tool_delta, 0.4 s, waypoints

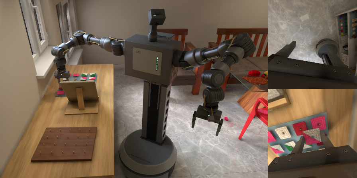R -574 867 1521, 0 100 0, -100 0 -7, 55. L 373 717 813, 0 100 0, -88 0 47, 110. Base. Camera 947, 1 51 86, 100 -1 0

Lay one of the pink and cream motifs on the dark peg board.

R646530500500500501486 L500500500 B500500500
